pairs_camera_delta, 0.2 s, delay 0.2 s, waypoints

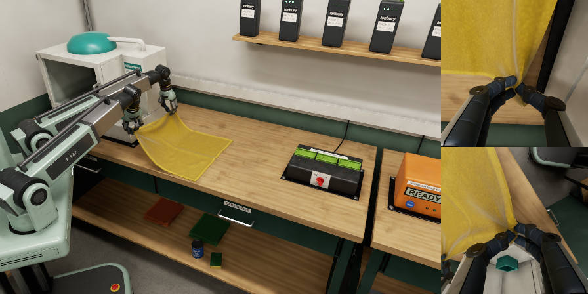R -415 -81 1549, -19 59 78, -88 25 -41, 0, tips 0 -7 146, 12 7 147, -12 7 147. L -271 -194 1787, 7 74 67, -90 -24 36, 0, tips 0 10 146, 12 -4 147, -12 -4 147. Camera 1821, 0 -84 -54

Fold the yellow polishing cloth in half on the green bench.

R: position x=+19 y=+7 z=-7 rotation rx=-1.5 ry=+3.2 rz=+3.2 thumb thumb_x=+0 thumb_y=+34 thumb_z=-24 index index_x=+0 index_y=-27 index_z=-16 middle middle_x=+0 middle_y=-27 middle_z=-17 | L: position x=+18 y=-1 z=-10 grip=+1 thumb thumb_x=+0 thumb_y=-35 thumb_z=-23 index index_x=+0 index_y=+25 index_z=-15 middle middle_x=+0 middle_y=+28 middle_z=-18
